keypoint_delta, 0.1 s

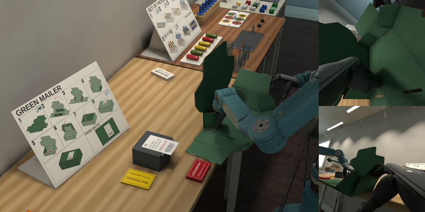R 485 1011 1608, -65 49 -57, -72 -65 26, 96, tips 15 -12 123, 21 101 126, 4 107 125. L 226 1041 1430, -18 98 2, -10 0 -99, 0, tips 18 -38 124, 20 -50 123, 6 -48 123. Base. Camera 1912, 0 55 83, 100 0 0

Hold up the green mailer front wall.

R491491480496499500499496500t500501500i500506498m501500500 L500501500500500500500500500t504473488i500517491m500507496
